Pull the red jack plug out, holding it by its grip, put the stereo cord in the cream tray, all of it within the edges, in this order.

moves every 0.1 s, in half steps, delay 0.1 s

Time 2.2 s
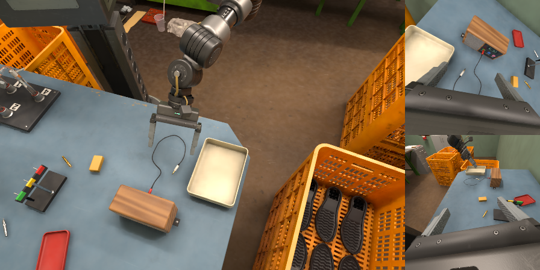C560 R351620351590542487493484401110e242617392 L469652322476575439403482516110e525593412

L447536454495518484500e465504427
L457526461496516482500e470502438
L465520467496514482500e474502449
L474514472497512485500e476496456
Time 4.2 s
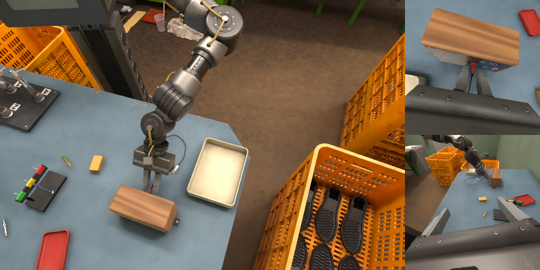C560 R351620351590542487493485401110e242617392 L454672301479577439405500533019e509601388

L500504497
hold
hold
L500500500500500500481
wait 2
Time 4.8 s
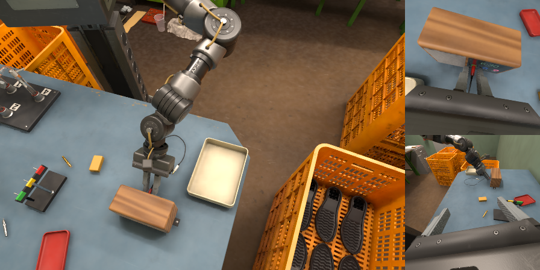C560 R351620351590542487493485401110e242617392 L454672300479577439405500532019e509601388

hold
hold
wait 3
L502500507
L505500514
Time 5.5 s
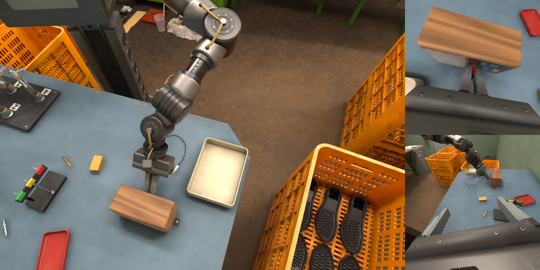C560 R351620351590542487493485401110e242617392 L454672300479577439405500532006e509601388

L509500525
L511500534
L513500538
L511500531
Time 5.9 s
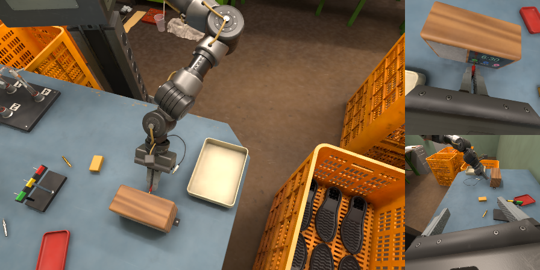C560 R351620352590542487493484401110e242617392 L456672305479576439405500532006e512601392

L508500519
hold
hold
hold
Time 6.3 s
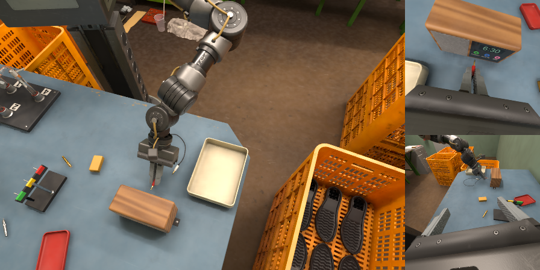C560 R351620351590542487493485401110e242617392 L457673308479577439405500532006e513601394

L500486500
L500468500
L502440501
L503416502
L508394503
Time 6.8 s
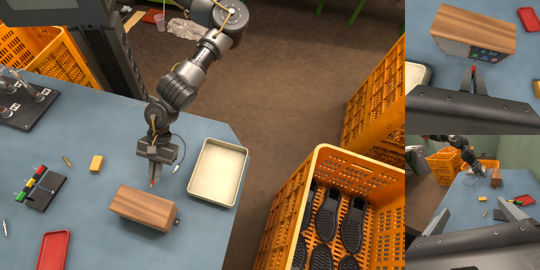C560 R351620351590542487493485401110e242617392 L457665308479576439405500532006e515596394

L511382506
L515374507e516430502
L517374508502502501500
L518374509
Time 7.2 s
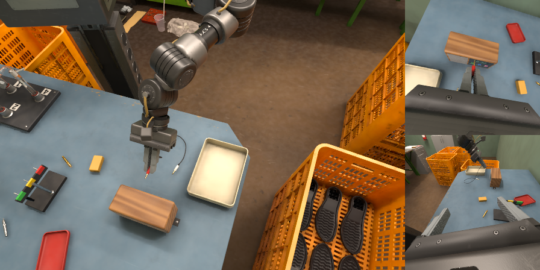C560 R351620351590542487493485401110e242618391 L459643309479576439405500532006e518584395

L520374510
L520374510
L520374510500502500500
L520374510
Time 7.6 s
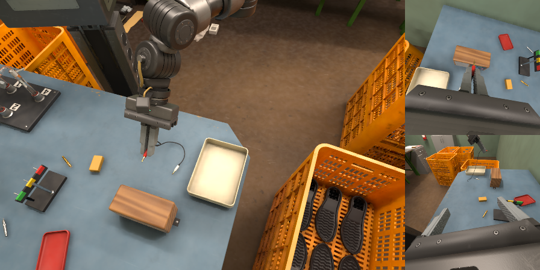C560 R351620351590542487493484401110e242617391 L463619311478576439406500533006e520573397

L521374509e498432503
L518378509500502500500e499418512
L517382508e496412515
L515400509e494420518
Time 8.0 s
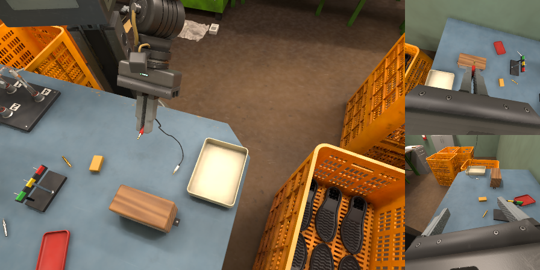C560 R351620351590542487493485401110e242617392 L467596313477576439406500535006e520559399

L512416507500502500500e494432518
L509440505e493450512
L506456502e494466508
L502468501e495476504
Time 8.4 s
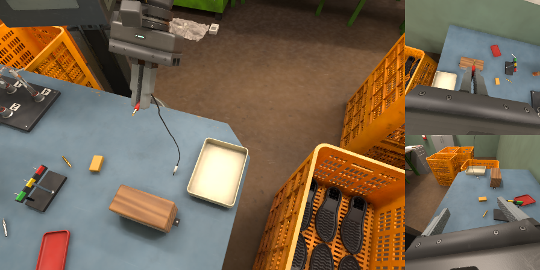C560 R351620352590542487493484401110e242617392 L469581314477576439407500536006e519549401

L503470500500502500500e495478504
L504468498e495474506
L509466495e493468509
L516458492e491462511
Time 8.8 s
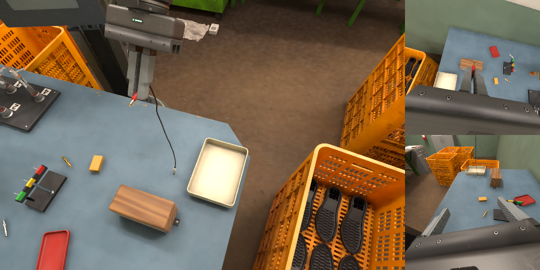C560 R351620351590542487493485401110e242617392 L470575314476576440407500536006e517544402

L525450487498502499500e489460511
L536444483e486456512
L543444478e481450511
L547448476e481454508
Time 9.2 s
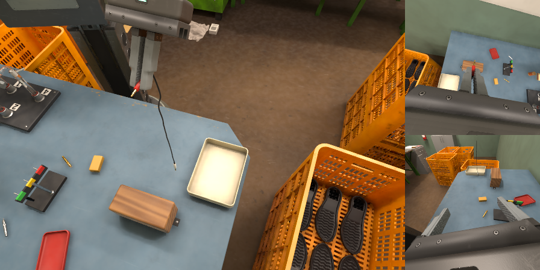C560 R351620351590542487493485401110e242617391 L475565311476576440407500538006e515535404

L551456474e482464501
L554472473500502500500e483480492
L554490473e489492489
L555510472e494504488
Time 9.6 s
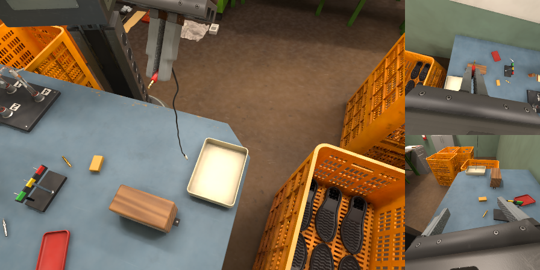C560 R351620352590542487493485401110e242617392 L485558307475576440408500539006e511530403

L555524472e499512489
L550538475498500499500e505520491
L543546478
L535554484
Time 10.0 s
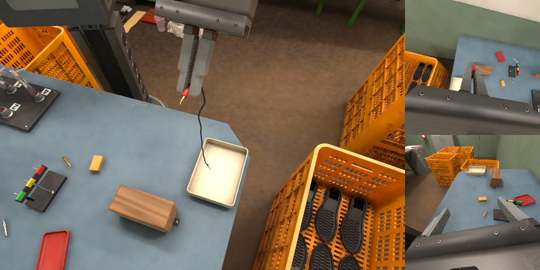C560 R351620351590542487493485401110e242617391 L495563302475576440408500539006e512533401

L528554487
L519550492
L509542495
L503526500
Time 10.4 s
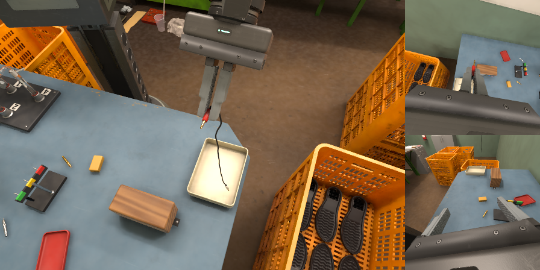C560 R351620351590542487493485401110e242617391 L500573299475576440408500539006e514539401

hold
hold
L500500500
L500500500
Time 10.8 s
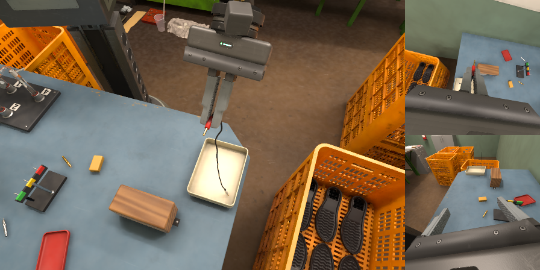C560 R351620351590542487493485401110e242617391 L500575299475575439408501539006e515540401

hold
hold
hold
hold
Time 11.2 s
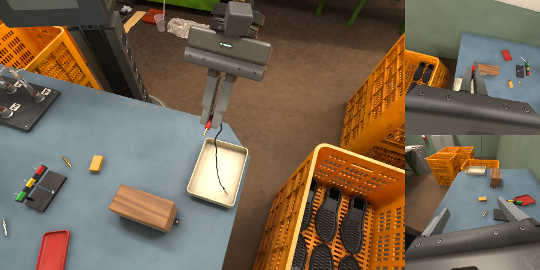C560 R351620351590542487493485401110e242617391 L500576299475576439408500539006e515540401

hold
hold
hold
hold
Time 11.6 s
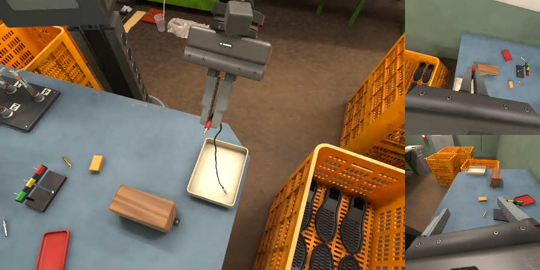C560 R351620351590542487493485401110e242617391 L500576299475576439408500539006e515540401

hold
hold
hold
hold
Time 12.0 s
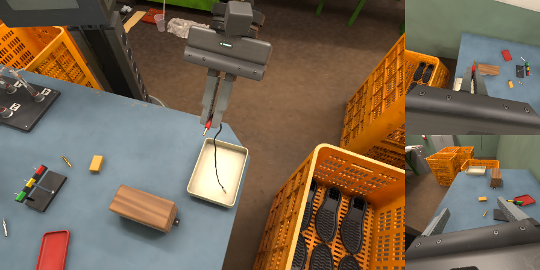C560 R351620351590542487493485401110e242617391 L500575299475576439408500539006e515540401

hold
hold
hold
hold
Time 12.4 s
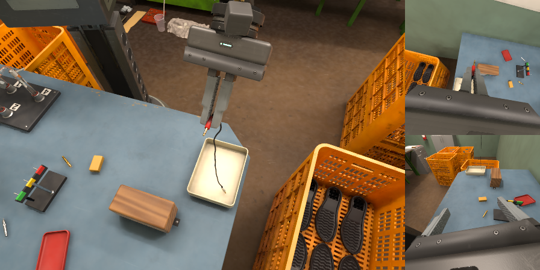C560 R351620351590542487493485401110e242617391 L500575299475576439408500539006e515540401

hold
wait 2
L514510505
L530520513502500501500
L554538525
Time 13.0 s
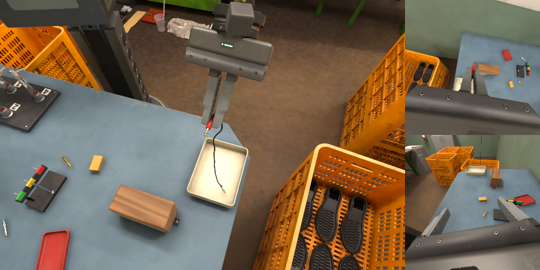C560 R351620351590542487493485401110e242617392 L502577300475576440408500539006e516541402

L574548532503500500500
L589558536
L593558534
L591556530
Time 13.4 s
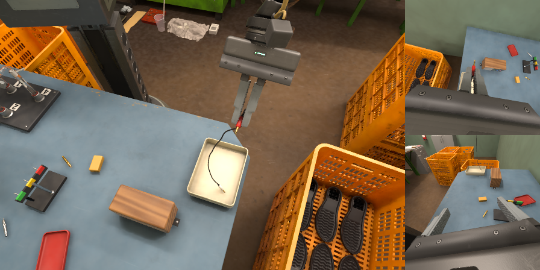C560 R351620351590542487493484401110e242617391 L518587306475576441408500539006e521547407

L581548523
L569540516497500500500
L557536509
L542538505497500500500
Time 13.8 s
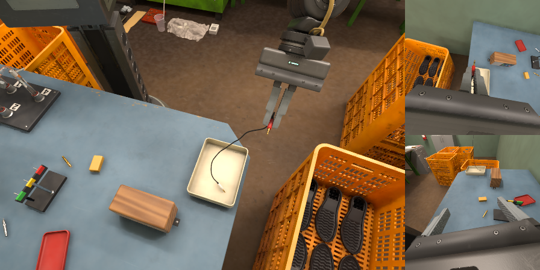C560 R351620351590542487493485401110e242617392 L531596310474576440408500539006e523551408

L528542504497500500500
L508550503496500502500
L494560505
L477572507497498500500
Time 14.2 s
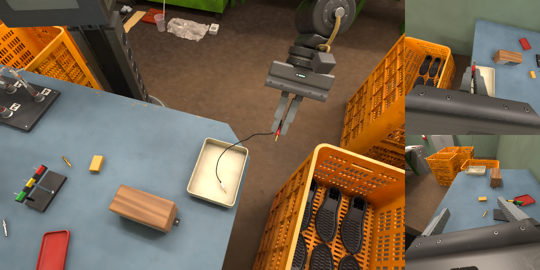C560 R351620351590542487493485401110e242617392 L534605311474574439408500539006e525557410

L465582509497496500500
L451590510497494500500
L446596511497490500500
L439602513497484500500
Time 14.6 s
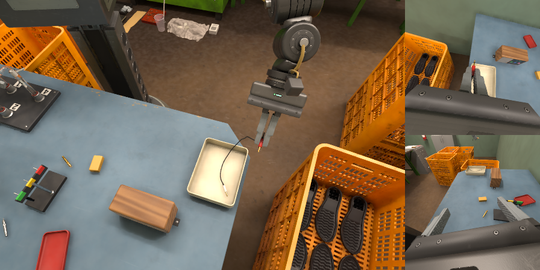C560 R351620351590542487493485401110e242617391 L526622312476574437407501536006e529566418

L436602514496478502500
L436598511495472504500
L439596506493468502500e499524502
L442590496493466502500e494520478
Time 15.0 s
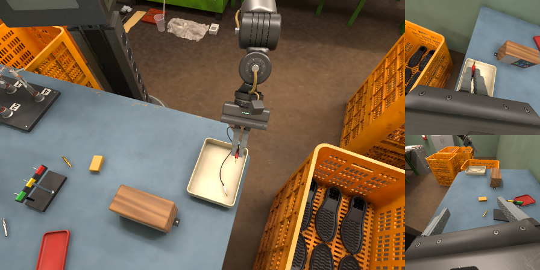C560 R351620352590542487493484401110e242617392 L515641314487572432402500519006e530573421

L449584483492466501500e487516455
L459574465492468501500e478522437
L470562451493472499500e471522424
L483548434494476501500e462524415
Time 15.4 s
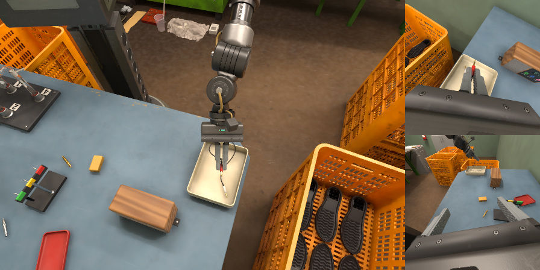C560 R351620351590542487493485401110e242617391 L507656308501568427400500498006e526577410

L496536421496480499500e458520414
L509526413496486499500e456520420
L519518414e455516427
L535512423
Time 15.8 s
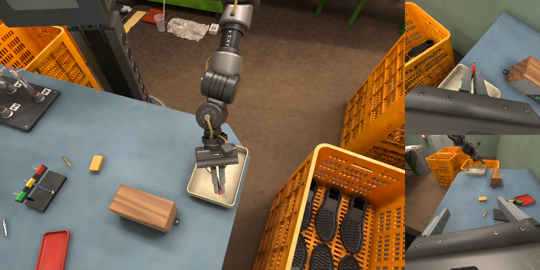C560 R351620351590542487493485401110e242617392 L508662293509566426401500488006e519580395

L546506437498500499500
L556504460498504499500
L562502480500506500500
L562502502503508500500
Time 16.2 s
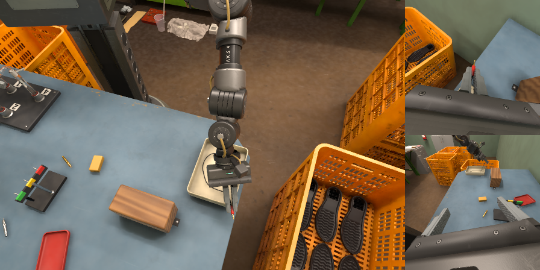C560 R351620351590542487493485401110e242617392 L517663284507566425400500490006e514583389

L556500516503510500500
L543496529504512501500
L527494537506514499500
L505492542507512501500
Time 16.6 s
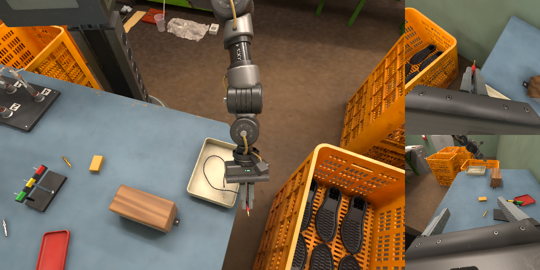C560 R351620351590542487493485401110e242617392 L526663288502568427400500498006e517583393

L487492543507512501500
L470496545510512500500
L460498542508512499500
L452508536508510499500
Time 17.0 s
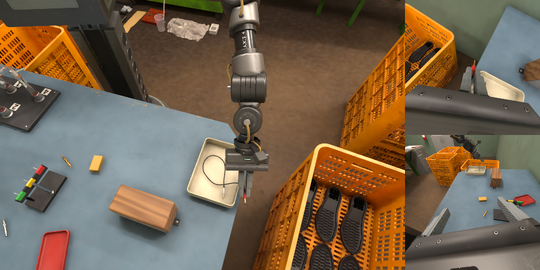C560 R351620351590542487493485401110e242617392 L521662296496572431400500506006e521579399

L453516527508506499500
L457532520508504499500
L465542513507502501500
L474550508
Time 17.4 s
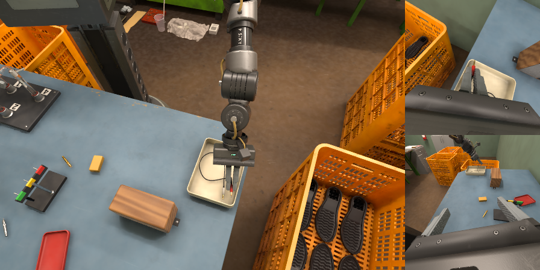C560 R351620351590542487493485401110e242617392 L513667301495575435400500509006e521580399

L483548502504500501500
L490542500
L494530498
hold
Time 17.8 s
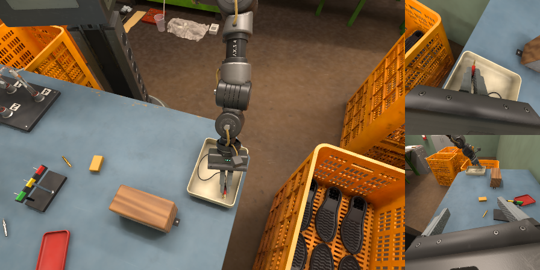C560 R351620351590542487493485401110e242617392 L511675301494577436400500509006e519584396

hold
L500500500
hold
hold
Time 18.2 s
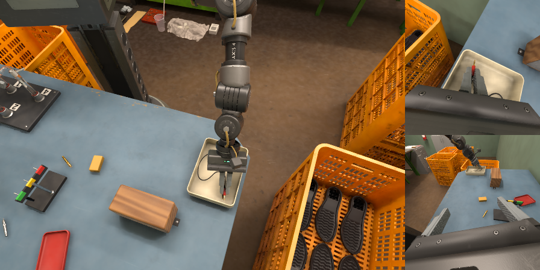C560 R351620351590542487493484401110e242617392 L511676301494577436400500509006e518584395

hold
hold
hold
hold
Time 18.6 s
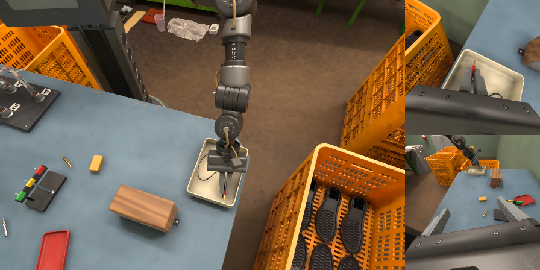C560 R351620351590542487493485401110e242617392 L511676301494577436400500509006e518584395

hold
hold
hold
hold
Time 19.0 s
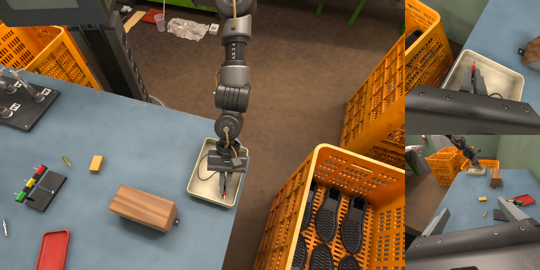C560 R351620351590542487493485401110e242617392 L511676301494577436400500509006e518584395

hold
hold
hold
hold
